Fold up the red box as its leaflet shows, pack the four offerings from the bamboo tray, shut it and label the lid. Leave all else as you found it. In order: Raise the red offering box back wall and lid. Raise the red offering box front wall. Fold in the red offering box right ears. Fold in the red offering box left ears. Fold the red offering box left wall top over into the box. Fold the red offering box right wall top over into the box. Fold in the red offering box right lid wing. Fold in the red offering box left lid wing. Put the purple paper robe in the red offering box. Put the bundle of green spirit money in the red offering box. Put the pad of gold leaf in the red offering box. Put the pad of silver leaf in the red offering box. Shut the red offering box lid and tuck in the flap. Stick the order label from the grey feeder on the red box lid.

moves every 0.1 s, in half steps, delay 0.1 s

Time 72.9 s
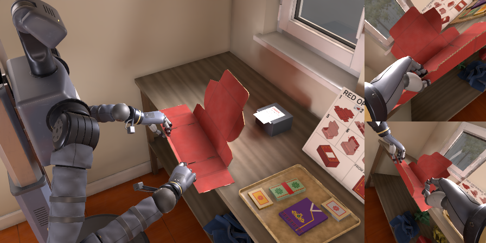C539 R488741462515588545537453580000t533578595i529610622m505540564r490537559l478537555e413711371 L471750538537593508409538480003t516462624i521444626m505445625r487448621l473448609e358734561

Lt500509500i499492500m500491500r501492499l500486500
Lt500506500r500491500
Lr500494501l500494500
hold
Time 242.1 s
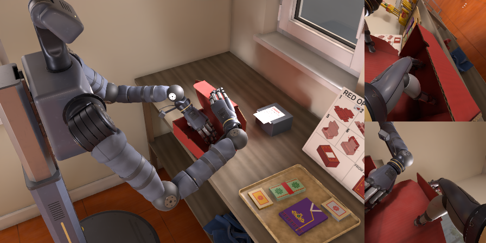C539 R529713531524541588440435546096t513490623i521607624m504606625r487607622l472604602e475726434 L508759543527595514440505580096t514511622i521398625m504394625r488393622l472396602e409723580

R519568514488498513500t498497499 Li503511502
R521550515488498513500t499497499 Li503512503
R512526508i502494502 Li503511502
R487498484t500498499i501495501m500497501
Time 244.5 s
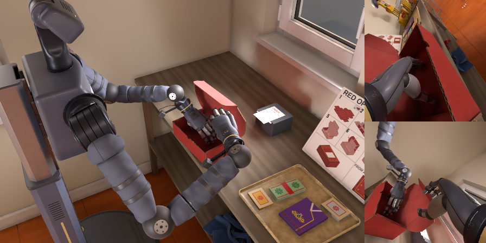C539 R523708497507563578461430560046t515521624i521576625m504588625r487582622l473583609e472719405 L508759543527595514441505580096t514511621i521398625m504394625r488393622l472396602e409723580

Rm500495500
Ri500502500l500499500
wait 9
Li503511503
hold
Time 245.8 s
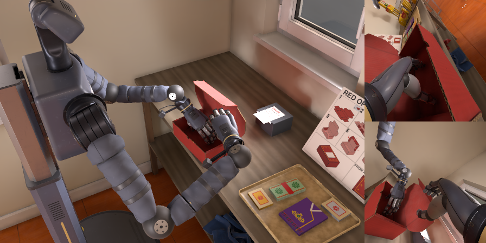C539 R523708497507563578461430560054t515513624i521581625m504582625r487582622l472584609e472719405 L508759543527595514441505580096t514511621i521398625m504394625r488393622l472396602e409723580

hold
hold
hold
hold
Li503510502
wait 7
R502502499 L493526503 B501500500
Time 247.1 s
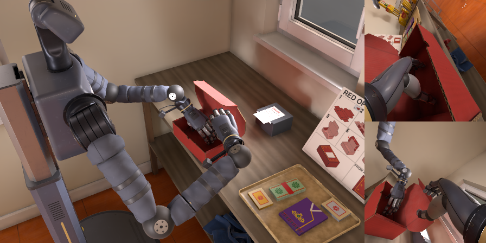C539 R523708497507563578461430560054t515513624i521581625m504582625r487582622l472584609e472720405 L508759543527595514441505580096t514511621i521398625m504394625r488393622l472396602e409723580

R497502497 L487526501 B504500500
R490502496 L482526499 B507500500
R484502493501500502500 L477526496 B510500500
R484502491 L474526493t505497501 B512500500
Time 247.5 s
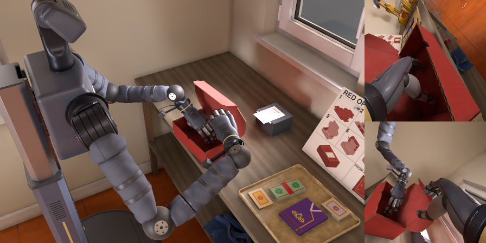C539 R523708497507563578461430560054t515513624i521581625m504582625r487582622l472584609e472720405 L508759543527595514441505580096t514511622i521398625m504394625r488393622l472396602e409723580

R483502490 L471526492 B513500500
R482502492 L474526493t504497501 B512500501
R484502493 L477526496t503497501 B510500501
R491502495 L482526499t504497501 B507500500
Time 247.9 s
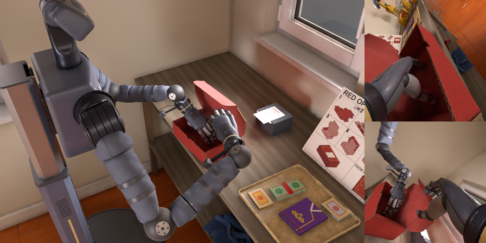C539 R523708497506562578461430559054t515513624i521581625m504582625r487582622l472584609e472720404 L508759543527595514441505580096t514511622i521398625m504394625r488393622l472396602e410725583

R497502497 B504500500
Lt500497501
hold
Lt503497501
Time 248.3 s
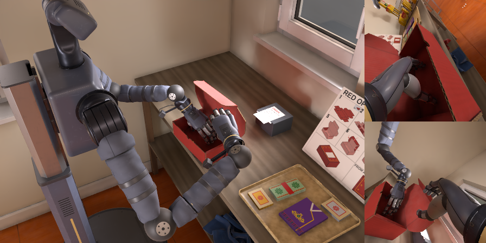C539 R523708497506562578461430559054t515513624i521581625m504582625r487582622l472584609e473721404 L508759543527595514441505580096t514511622i521398625m504394625r488393622l472396602e411725584

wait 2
L503502501500500500500
hold
Li501508502
Lt503497501i500506501
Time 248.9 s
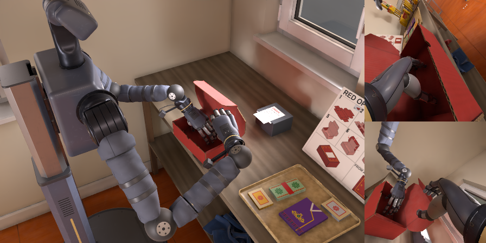C539 R524708497506562578461429559054t515513624i521581625m504582625r487582622l472584609e473721404 L509759543527595513441506580096t516511622i523403627m504394625r488393622l472396602e410725584

L498506501501502504500t501497501i499506501
Lt502497501i499505501
Li499504501
L499508503t501498501
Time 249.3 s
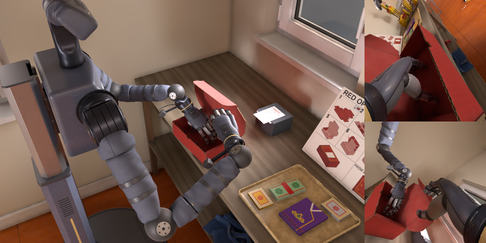C539 R524708497506562578461430559054t515513624i521581625m504582625r487582622l472584609e473721404 L509759543527596513441506581096t517511622i522404627m504394625r488393622l472396602e411725584

Lt500498501i499502500
Lt498498501i499501500
Lt502498500i500500499
Lt503498501
Li500501500
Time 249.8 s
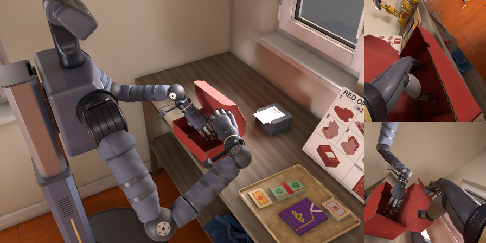C539 R524708497506562578461430559054t515513624i521581625m504582625r487582622l472584609e473721404 L509759543526596513441505581096t515510622i520403626m504394625r488393622l472396602e411725584

Li500500501
Lt502498500i500501500
Lt499498500i501501500
Li501501500
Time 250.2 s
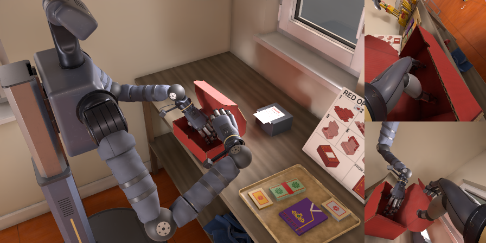C539 R524708497506562578461430559054t515513624i521581625m504582625r487582622l472584609e473721404 L509759543526596514441504581096t516510622i520403626m504394625r488393622l472396602e411725584

Lt503498500i501501500
Lt503498500
L499506503500500500500t502499500
Lt501498501
Lt502498501i500503501
Lt499498501
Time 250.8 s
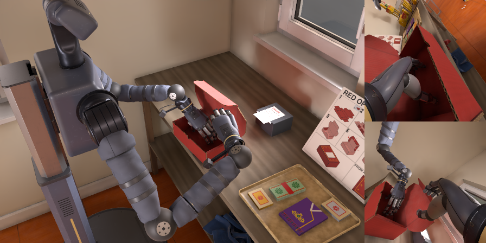C539 R524708497506562578461430559054t515513624i521581625m504582625r487582622l472584609e473721404 L509759543526596513441505581096t516510622i521402626m504394625r488393622l472396602e411725584

Lt503499501i500503501
Lt502499500i500504501
Lt504499500
Lt503498500i501504501
Lt502498501
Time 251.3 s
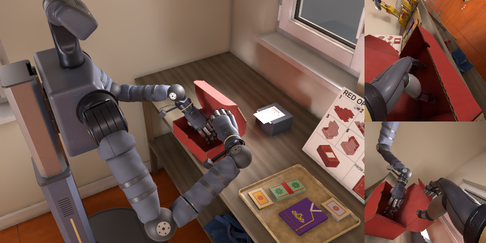C539 R524708497506562578461430559054t515513624i521581625m504582625r487582622l472584609e473721404 L509759543527596513441505581096t516510622i520403626m504394625r488393622l472396602e411725584

Lt500498501i501503500
Lt498497501i501502500
Lt502498500
Li500504501
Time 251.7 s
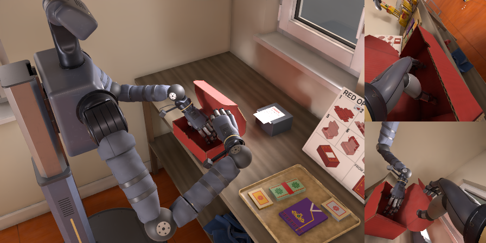C539 R524708497506562578461430559054t515513624i521581625m504582625r487582622l472584609e473721404 L509759543527596513441505581096t516511622i521404626m504394625r488393622l472396602e411725584

Lt502498500
Lt501498501
R507500497495504509500 Lt498497501
R523502488487510531500 Lt503498501i501503501
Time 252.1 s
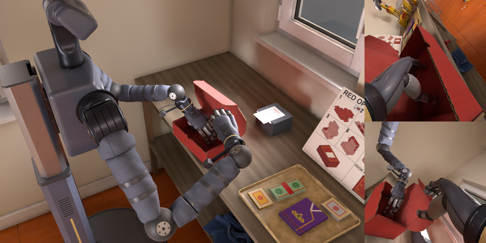C539 R524708497506562578461430559054t515513624i521581625m504582625r487582622l472584609e473721404 L509759543527596513441505581096t516511622i520404626m504394625r488393622l472396602e411725584

R538504483479516549500 Lt502498501
R544506480473520556500 Lt503498501i501502500
R543506478474520558500 Lt501498501i501500500
R543506478474520558500 Lt498497500
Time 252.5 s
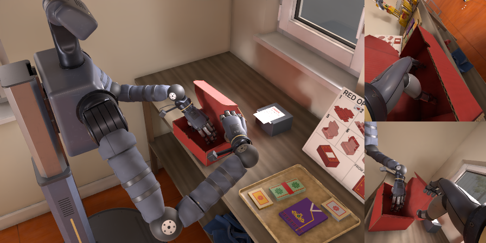C539 R530710493493573568490432572054t515513624i521581625m504582625r487582622l472584609e478715400 L509759543527595513441505581096t516511622i521404627m504394625r488393622l472396602e411725584

R543506478473520556500 Lt503498501i501500500
R543506478473520556500 Lt503498500i501500500
R545510482476520557500 Lt502498501i501500500
R548512485476520557500 Li500501500
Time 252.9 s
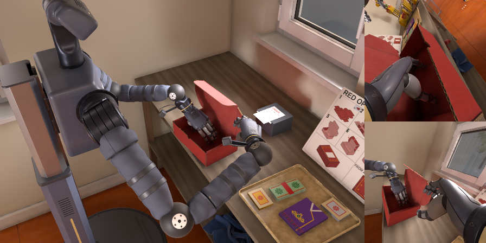C539 R538711488469577556528451583054t515513624i521581625m504582625r487582622l472584609e486706398 L509759543527595513441505581096t516510622i521403626m504394625r488393622l472396602e411725584

R554520496483520559500 Lt502499500i500501500
R565532517495522558500 Lt502499500
R572546540506524558500 Lt501499500i501500500
R578556559516526556500 Lt499498500
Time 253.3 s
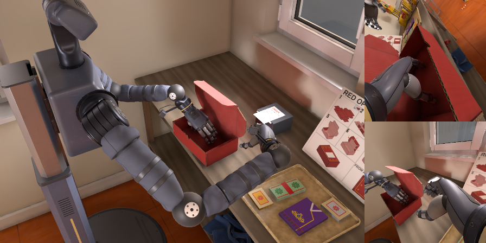C539 R549715487445564554556480580054t515512624i521581625m504582625r487582622l472584609e495703405 L509759543527595513441505581096t516510622i521402626m504394625r488393622l472396602e411725584

R577564573523528551500 Lt503499501
R569566582524528549500 Li500501500
R545556585520524539500 Lt502499500
R501536584510514520500 Lt499498500
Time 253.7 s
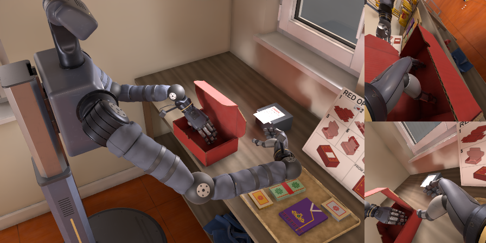C539 R565726502438530572575496566054t515512624i521581625m504582625r487582622l472584609e502706428 L509759543527595513441505581096t516510623i521402626m504394625r488393622l472396602e411725584

R467520569e476530510 Lt503499500i500502500
R451510543500502500500 Lt503499501i500502501
R444506516 Lt500498501i500503501
R440506490 Li500503501
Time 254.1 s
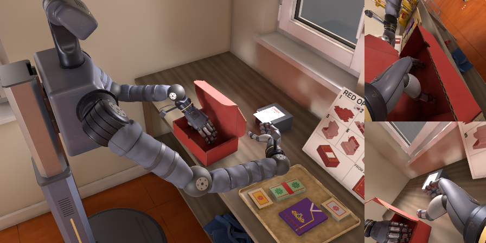C539 R561731517440521577579500561054t515512624i521581625m504582625r487582622l472584609e499712434 L509759543526596513441505581096t515510622i521402626m504394625r488393622l472396602e411725584

R435500483 Lt503498500
R431488495 Lt504499500i500504501
R436480517t501496500 Lt503498500
R449478544 Lt501497501
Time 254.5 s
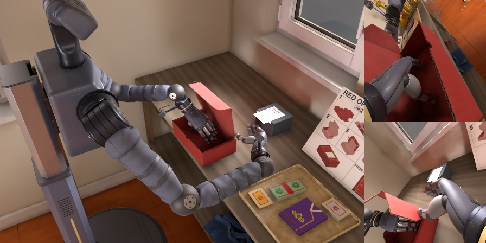C539 R547731515441521578579500561051t514516624i521581625m504582625r487582622l472584609e489718422 L509759543527596513442505581096t516511622i521403626m504394625r488393622l472396602e411725584

R467480563t501494501e503504512 Lt498497501i500501500
R488486572t501493501 Lt502498501
R507492571t501493501 Lt502498501i500500499
R522496566t501495500 Li500501500
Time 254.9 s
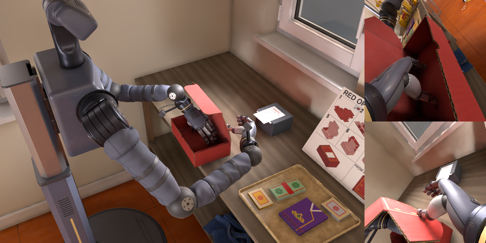C539 R540727526440521577579500561054t515513625i521581625m504582625r487582622l472584609e488719424 L509759543527596513441506581096t517510622i521404627m504394625r488393622l472396602e411725584

R528498553 Lt500498501i500502501
R516500528t500501500 Li500503501
R501498497t499503500 Lt502498501
R486492465 Lt501498500i500500499
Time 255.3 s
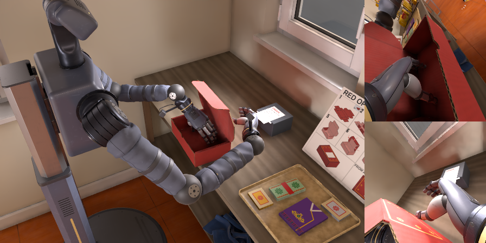C539 R544726537440520577579500562058t516509625i521581625m504582625r487582622l472584609e492718434 L509759543526596513441505581096t517510622i521404627m504394625r488393622l472396602e411725584

R481486441 Lt500498500i499500500
R490486431t500501500 Lt502498500i500501500
R506488429 Lt502498501i500502501
R522490426t500499499 Lt501498501
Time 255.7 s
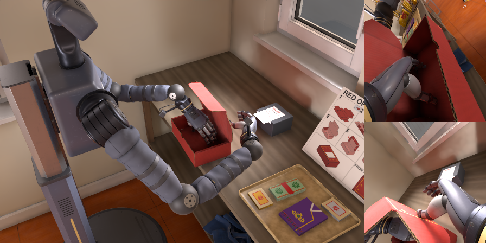C539 R541723526440521578579500561054t515513625i521581625m504582625r487582622l472584609e489719424 L509759543526596513441505581096t516510622i520403626m504394625r488393622l472396602e411725584

R536492423 Lt500498501
R546494421e513476473 Lt498497500i501500500
R542492433 Lt502498500i500499499
R526494464 Lt501498500
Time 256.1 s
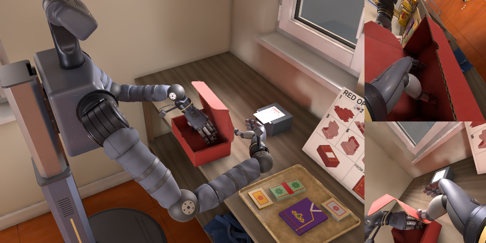C539 R548722509440521577579500561054t515512624i521581625m504582625r487582622l472584609e490715416 L509759543526596513441505581096t516510622i520404627m504394625r488393622l472396602e411725584

R507500491 Li501500500
Lt503499501i501502501
Lt502499501
Lt499498501
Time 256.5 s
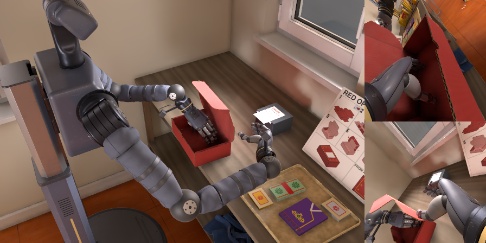C539 R551721504440521577579500561054t515512624i521581625m504582625r487582622l472584609e491714415 L509759543526596513441505581096t516509622i520403626m504394625r488393622l472396602e411725584

Lt503499500i500501500
Lt502498500i501500500
R498498501 Lt499498500
Lt503499501i501499500
Lt502499501i501501500
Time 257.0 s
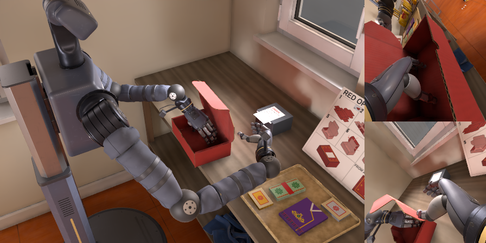C539 R550721505440521577579500561054t515512624i521581625m504582625r487582622l472584609e491714415 L509759543527596513441505581096t516509622i521403626m504394625r488393622l472396602e411725584

Lt501499500i501500500
Lt498498500
Lt502499500
hold
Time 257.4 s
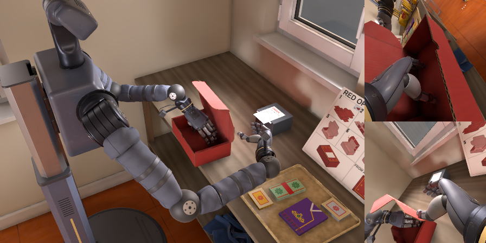C539 R550721505440521577579500561054t515512624i521581625m504582625r487582622l472584609e491714415 L509759543526596513441505581096t515509622i521402626m504394625r488393622l472396602e411725584

Lt502499500i500502500
Lt504499500
Lt503499501i500502501
Lt501498501i500503501
Lt498498501i500503501
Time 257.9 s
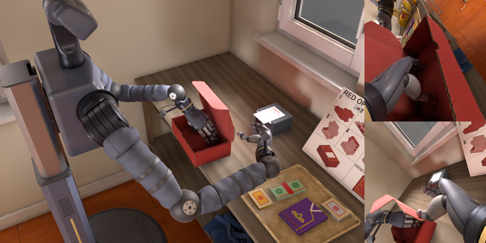C539 R551721504440521577579500561054t515512624i521581625m504582625r487582622l472584609e491714415 L509759543526596513441505581096t516510622i521402626m504394625r488393622l472396602e411725584

Lt503498501i500500499
Lt503498500
Lt502498500i501500500
hold
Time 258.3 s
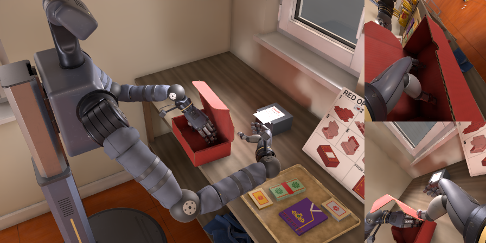C539 R551721504440521577579500561054t515512624i521581625m504582625r487582622l472584609e491714415 L509759543526596513441505581096t515510622i520403626m504394625r488393622l472396602e411725584

Lt499498501
Lt503499501i500502500
hold
Lt502499500
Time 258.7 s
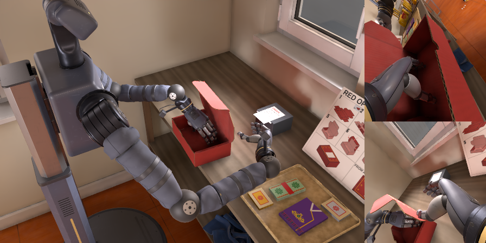C539 R550721504440521577579500561054t515512624i521581625m504582625r487582622l472584609e491714415 L509759543526596513441505581096t515509622i521402626m504394625r488393622l472396602e411725584

Lt503499500i501502501
Lt502498500
Lt501498501i501503501
Lt498498501
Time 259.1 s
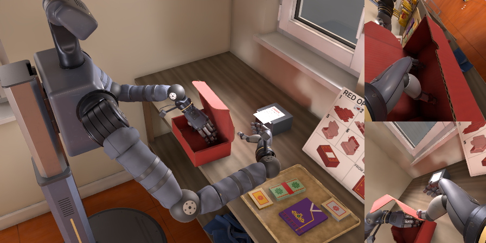C539 R550721505440521577579500561054t515512624i521581625m504582625r487582622l472584609e491714415 L509759543527596513441505581096t516510622i521403626m504394625r488393622l472396602e411725584

Lt503499501i500504501
Lt501498500i500503500
Lt499498500
R500504500 Lt503498500i500503500
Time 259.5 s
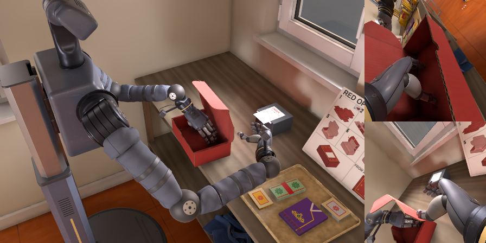C539 R550721504440521577579500561054t515512624i521581625m504582625r487582622l472584609e491714415 L509759543527595513441505581096t515510622i521403626m504394625r488393622l472396602e411725584

R477526496500510500500 Lt503498501i501502501
R446552494500522500500 Lt503498501i501503501
R428560497500526500500 Lt504498501
R427552506500522500500t500500501 Lt503498501i500503501
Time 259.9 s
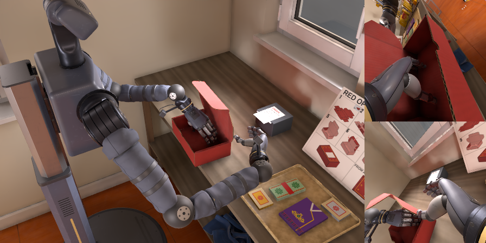C539 R545726504446521582584500555054t515513624i521581625m504582625r487582622l472584609e483717410 L509759543527596513441505581096t515510622i521403626m504394625r488393622l472396602e411725584

R434538522500512500500t500498501 Lt501498500
R439522537t499497501 Lt498498500
R452504552e490506502 Lt503498500i500501500
R469488562t499496500 Li500500499
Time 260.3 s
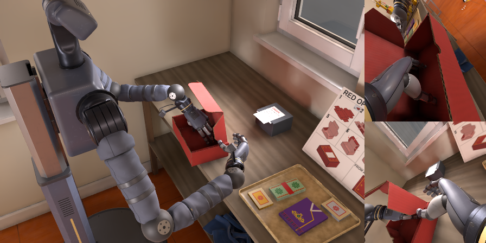C539 R531734508455521587589500546052t516514625i521581625m504582625r487582622l472584609e470723405 L509759543527596513442506581095t515510622i521405627m504394625r488393622l472396602e411725584

R493476563t500499500 Lt500498500i500499499
R510476563 Lt503499501
R527478556t500501500 Lt502499501i500499500
R537478550 Lt504499501
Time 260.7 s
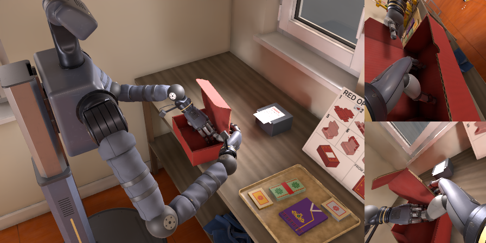C539 R528730521455521587589500546056t515511625i521582625m504582625r487582622l472584609e474723409 L509759543527595513441505581096t515510622i520404626m504394625r488393622l472396602e411725584

R545476538 Li501501500
R545474527t500501500 Lt501498501i502502501
R514482499t500501499 Lt503498501i503503501
R472498464
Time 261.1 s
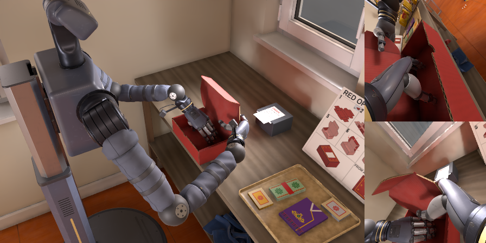C539 R537725529455520587589500546055t515512625i521582625m504582625r487582622l472584609e483722418 L509759543527595513441505581096t515511622i520403626m504394625r488393622l472396602e411725584

R454508439 Lt503498500
R459508430 Lt499497500
R483502425500500500500t500500501 Lt503498500
R507498415 Lt502498500
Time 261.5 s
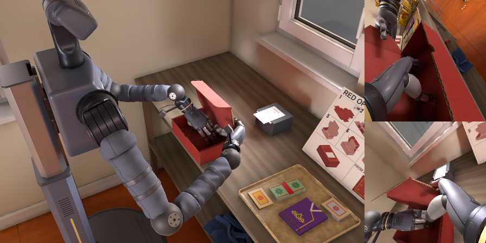C539 R530726519455521587589500546054t515513624i521582625m504582626r487583622l472584609e476721407 L509759543527596513441505581096t515510622i522402626m504394625r488393622l472396602e411725584

R525494406m500498500r500498500e483478453 Lt502499500
R533492405 Lt503499500
R526494436 Lt503499501i499503501
R512498476 Lt499498501
